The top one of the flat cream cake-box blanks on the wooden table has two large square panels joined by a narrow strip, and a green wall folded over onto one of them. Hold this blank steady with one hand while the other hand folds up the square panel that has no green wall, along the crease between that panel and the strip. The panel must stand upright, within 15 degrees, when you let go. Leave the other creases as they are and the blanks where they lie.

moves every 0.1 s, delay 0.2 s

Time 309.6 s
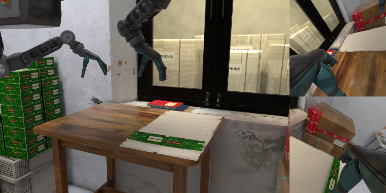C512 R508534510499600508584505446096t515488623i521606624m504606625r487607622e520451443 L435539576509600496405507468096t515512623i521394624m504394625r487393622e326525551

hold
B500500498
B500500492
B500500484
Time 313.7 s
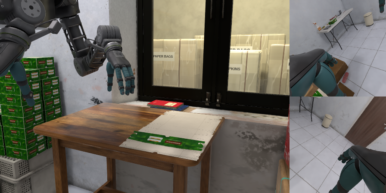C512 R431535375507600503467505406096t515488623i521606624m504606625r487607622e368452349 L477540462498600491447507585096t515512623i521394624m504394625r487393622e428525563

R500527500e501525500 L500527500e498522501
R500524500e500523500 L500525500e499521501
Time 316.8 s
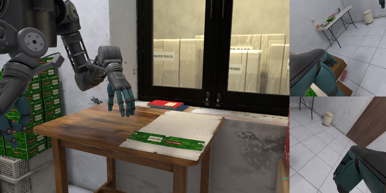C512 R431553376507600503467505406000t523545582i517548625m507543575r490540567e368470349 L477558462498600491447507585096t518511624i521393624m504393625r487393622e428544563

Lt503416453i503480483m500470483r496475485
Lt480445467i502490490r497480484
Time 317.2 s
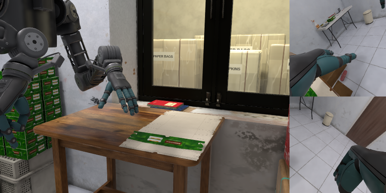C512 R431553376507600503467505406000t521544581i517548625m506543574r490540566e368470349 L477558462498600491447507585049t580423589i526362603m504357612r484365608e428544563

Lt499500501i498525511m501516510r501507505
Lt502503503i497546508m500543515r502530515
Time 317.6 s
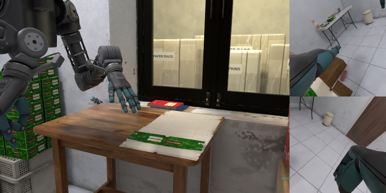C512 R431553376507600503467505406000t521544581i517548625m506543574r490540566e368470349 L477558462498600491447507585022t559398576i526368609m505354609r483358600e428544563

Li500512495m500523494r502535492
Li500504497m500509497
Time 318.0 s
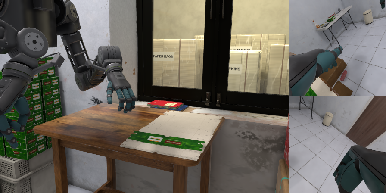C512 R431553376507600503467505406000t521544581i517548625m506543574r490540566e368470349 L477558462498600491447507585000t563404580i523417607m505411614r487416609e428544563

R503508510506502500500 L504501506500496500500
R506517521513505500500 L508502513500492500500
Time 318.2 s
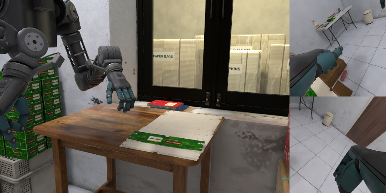C512 R431553376507600503467505406000t521544581i517548625m506543574r490540566e368470349 L477558462498600491447507585000t564404580i523419606m505414613r487421606e428544563

R511525534520508501500 L512503519500489501500
R514527543524510501500 L515504523501487501500
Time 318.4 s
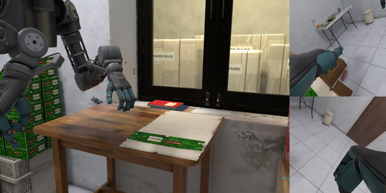C512 R431554377507600506466508406000t521544581i517548625m506543574r490540566e369471349 L478558463498600491446507584000t564404580i523420605m505416611r487422606e428544563

R516522547525510501500 L517504525501487501500
R515516547525511501500 L516505525501487500500
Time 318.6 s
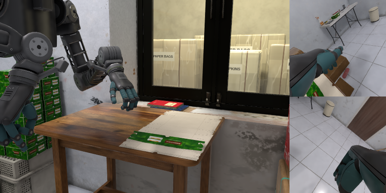C512 R433559384508598519461520410000t521544581i517548625m506543574r490540566e371475349 L480558467499600490439507579000t564404580i523420605m505416611r487422606e426544565

R515512547524511501500 L516505525500487500500
R516509547523512502500 L516504525500487500500
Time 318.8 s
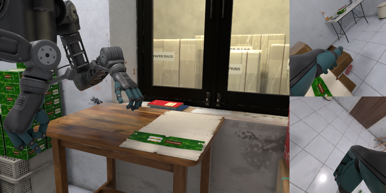C512 R437564394509593535455535418000t521544581i517548625m506543574r490540566e374481349 L484559472499600491432506573000t564404580i523420605m505416611r487422606e424544567

R520506549524513502500 L517504525501487500500
R523504552525514502500 L517505525501486501500
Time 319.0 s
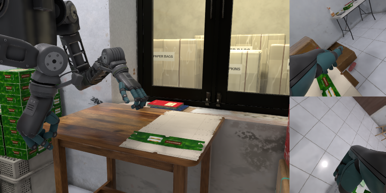C512 R440566405512586550448548429000t521544581i517548625m506543574r490540566e377486350 L487560477499600491426506566000t564404580i523420605m505416611r487422606e422544569

R523502551525515503500 L516505525501486501500
R522501547523514504500 L516505525501487500500
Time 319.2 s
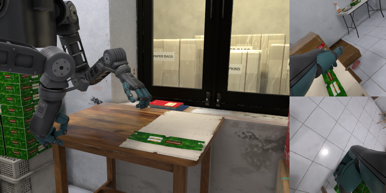C512 R444567415516577562441558443000t521544581i517548625m506543574r490540566e380491352 L491561483500600491420505559000t564404580i523420605m505416611r487422606e421544571

R523499544522514504500 L516505525501487500500
R525498543522515505500 L517505524500487500500
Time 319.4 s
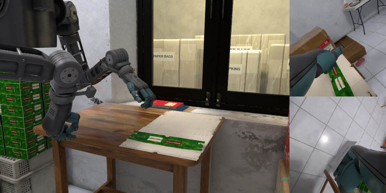C512 R449568427521565573435565461000t521544581i517548625m506543574r490540566e382497354 L494562488500600492414504551000t564404580i523420605m505416611r487422606e419544572

R526496542522516506500 L517505525500487501500
R527494540521515506500 L516505525501487501500
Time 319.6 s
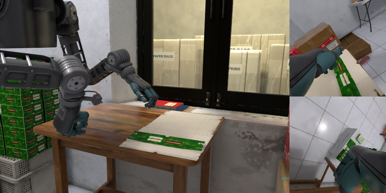C512 R454567436527554580430568478000t521544581i517548625m506543574r490540566e385503357 L497563493501600492410504543000t564404580i523420605m505416611r487422606e418544573

R528492538520515507500 L516505525501487500500
R530491536520516508500 L516506524501487500500
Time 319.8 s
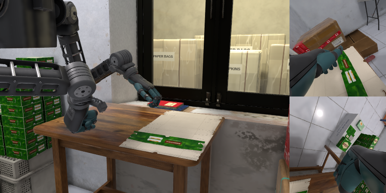C512 R460566445535542584425567497000t521544581i517548625m506543574r490540566e387509360 L501564498501600492406503534000t564404580i523420605m505416611r487422606e417544573

R532490534521517509500 L517506525501486500500
R534488534521518510500 L517506525501486501500
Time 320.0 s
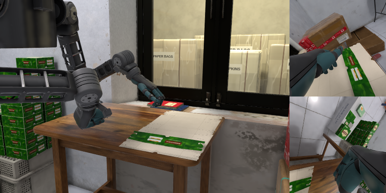C512 R466564453542532585423562514000t521544581i517548625m506543574r490540566e390514364 L504565503501600493403503525000t564404580i523420605m505416611r487422606e417544573

R535488531520518511500 L516506525501487501500
R534488528519517511500 L516505524501487500500
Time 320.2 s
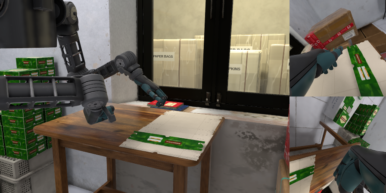C512 R473562461550523583422553532000t521544581i517548625m506543574r490540566e392520369 L508566509502600493401503516000t564404580i523420605m505416611r487422606e416544573

R533490524518516512500 L516506525501487500500
R533491522518516513500 L516506524500487500500
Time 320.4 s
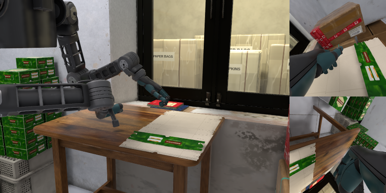C512 R481559467559515579423541549000t521544581i517548625m506543574r490540566e394525375 L511568514501600494400501506000t564404580i523420605m505416611r487422606e416544572

R533494520517516514500 L517506525500487500500
R533495520517515514500 L517506525501487500500
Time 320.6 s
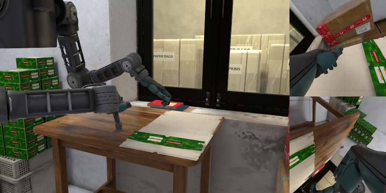C512 R488556472567511574427527562000t521544581i517548625m506543574r490540566e396529380 L514569519502600495400501497000t564404580i523420605m505416611r487422606e417544571

R532497518516515515500e507516532 L517507525501487501500
R531499517516515516500 L517506524501487501500
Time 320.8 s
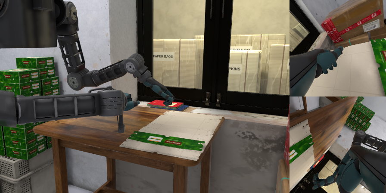C512 R495555476574509567433512573000t521544581i517548625m506543574r490540566e398533386 L518570524502600494401501487000t564404580i523420605m505416611r487422606e417544571

R530502516515514517500 L516507524501487500500
R530504516515514518500 L516507525501486500500
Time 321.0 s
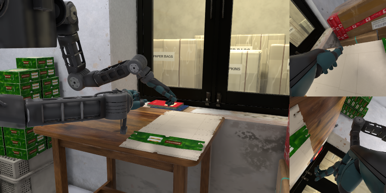C512 R502554480580510560440496580000t521544581i517548625m506543574r490540566e400536393 L521572529502600495402501478000t564404580i523420605m505416611r487422606e418544570

R529507516515513518500 L516507525501486500500
R527509516514513519500 L517507525501487500500
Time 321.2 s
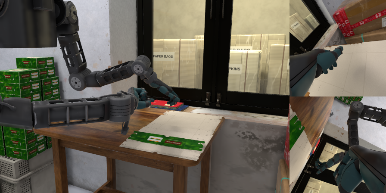C512 R508555483584513553450480584000t521544581i517548625m506543574r490540566e402538399 L524573534502600496405500469000t564404580i523420605m505416611r487422606e420544568

R524512516514512520500 L517507524501487500500
R522514517513512520500 L516508524500487501500
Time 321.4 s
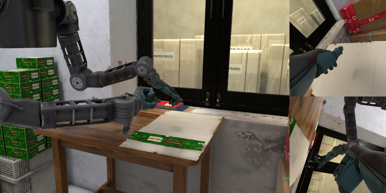C512 R515556486586519546462465586000t521544581i517548625m506543574r490540566e404540405 L528575540502600497409500459000t564404580i523420605m505416611r487422606e422544567

R520517518513511521500 L516508524500487501500
R517518520513510522500 L516509525501487500500
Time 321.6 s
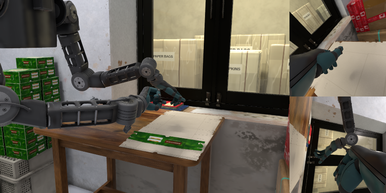C512 R520559490587527541475452584000t521544581i517548625m506543574r490540566e406541411 L531576545502600497413500451000t564404580i523420605m505416611r487422606e424544566

R514518521512510522500 L516509524501487500500e516496498
R511518523512509522500 L516509524501487500500
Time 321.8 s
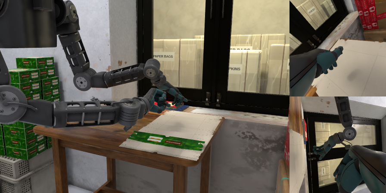C512 R524563493585536537490442581000t521544581i517548625m506543574r490540566e408541416 L534578550501600497418499443000t564404580i523420605m505416611r487422606e427544565

R509517525512508523500 L516509525501487500500
R506517527511507524500 L516509524501487500500
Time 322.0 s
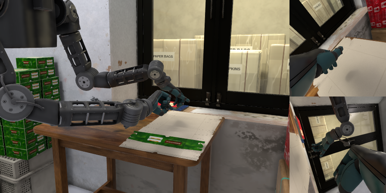C512 R527567497581547535505434575000t521544581i517548625m506543574r490540566e411541421 L538580555501600498423499436000t564404580i523420605m505416611r487422606e430543564

R502517528510506524500 L516510524501486500500
R498518530511505525500 L516512523501486501500
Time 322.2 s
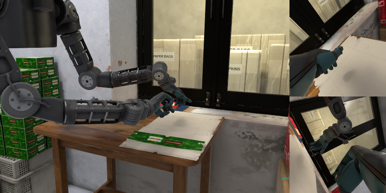C512 R529571503575556535521430568000t521544581i517548625m506543574r490540566e414540425 L541582560501600498430500429000t564404580i523420605m505416611r487422606e434542563

R495522530510505524500 L515513523501487501500
R493524529509504522500 L515513522501487500500
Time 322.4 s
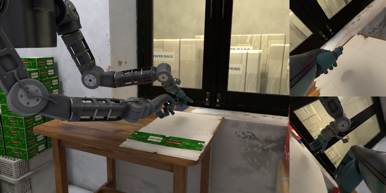C512 R529575508566566536536430562000t521544581i517548625m506543574r490540566e418538426 L544584565501600499437500422000t564404580i523420605m505416611r487422606e438541562

R491527527507503519500 L513513520500488500500
R492526523506502516500 L511512517500490500500
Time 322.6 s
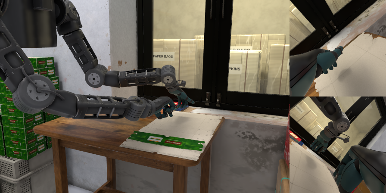C512 R528579515555573539550433555000t521544581i517548625m506543574r490540566e422536428 L547587570500600499445499417000t564404580i523420605m505416611r487422606e442539561

R494521516504501511500 L508510513501494500500
R496512509502500506500 L505508509501497500500
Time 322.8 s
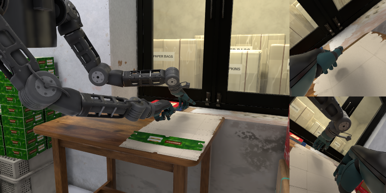C512 R526585520546578542560438549000t521544581i517548625m506543574r490540566e425534432 L550590574500600499453499412000t564404580i523420605m505416611r487422606e447537560

R498506504501500503500 L502505504
L501502501500499500500
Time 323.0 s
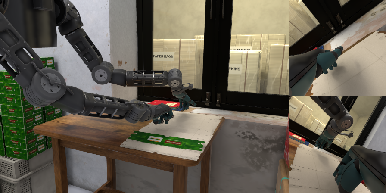C512 R524590524539580545566442547000t521544581i517548625m506543574r490540566e426533437 L552592577500600500457500410000t564404580i523420605m505416611r487422606e450535560

R500500500
hold
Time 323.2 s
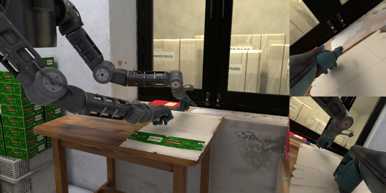C512 R524591525537581545568443546000t521544581i517548625m506543574r490540566e426533438 L553593578500600500458500409000t564404580i523420605m505416611r487422606e451534560

hold
hold
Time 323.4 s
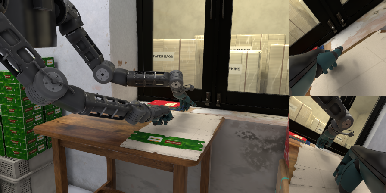C512 R524591525537581545568443546000t521544581i517548625m506543574r490540566e426532438 L553593578500600500458500409000t564404580i523420605m505416611r487422606e451534560

R500501500
R500504499
R500506499
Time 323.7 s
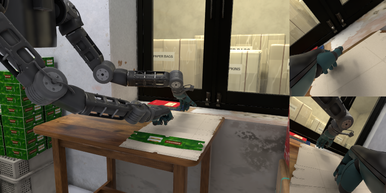C512 R524591525537581545568443546000t521544581i517548625m506543574r490540566e426532438 L553593578500600500458500409000t564404580i523420605m505416611r487422606e451534560

R499506500
R500505500
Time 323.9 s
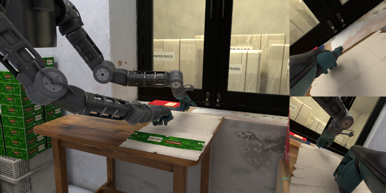C512 R524592525537581545568443546000t521544581i517548625m506543574r490540566e426533438 L553593578500600500458500409000t564404580i523420605m505416611r487422606e451534560

R500506499
R500505499
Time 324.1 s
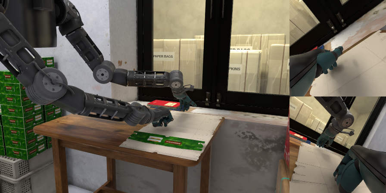C512 R523593525537581545568443546000t521544581i517548625m506543574r490540566e426533440 L553593578500600500458500409000t564404580i523420605m505416611r487422606e451534560

R500503500
Ri500499500
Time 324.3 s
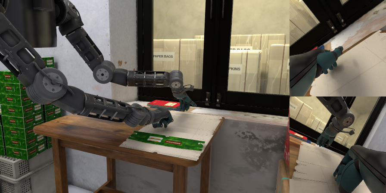C512 R523594525537581545568443546000t521544581i517548625m506543574r490540566e426533441 L553593578500600500458500409000t564404580i523420605m505416611r487422606e451534560

hold
hold
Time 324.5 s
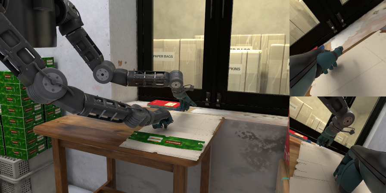C512 R523595525537581545568443546000t521544581i517548625m506543574r490540566e425533441 L553593578500600500458500409000t564404580i523420605m505416611r487422606e451534560

R499501500 L500501501
R499503500 L501502502
R500504500 L501503503
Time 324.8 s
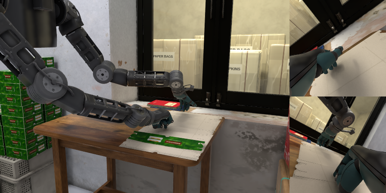C512 R524595525537581545568443546000t521544580i517547624m506543574r490540566e425533441 L553593578500600500458500409000t564404580i523420605m505416611r487422606e451534560

R500505500 L501503504
R499505499i500501500 L501504504
